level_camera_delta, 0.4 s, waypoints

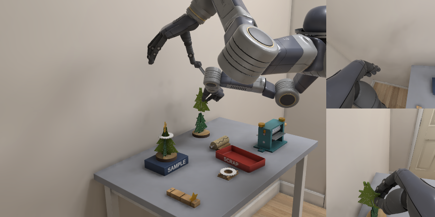R 177 468 1576, -40 77 49, 74 -4 67, 0, tips 15 39 124, 24 52 126, 6 53 125, -10 43 56, -22 42 51. L 20 180 1021, -7 99 15, 99 8 -6, 96, tips 15 12 123, 21 -106 124, 4 -106 125, -13 -107 122, -28 -104 102. Base. Camera 652, -1 31 95, 100 4 0

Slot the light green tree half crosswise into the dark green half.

R493517503498501500500t501511496i498493498m499495498r500500500l500500500 L500500500500500500500 B500500500
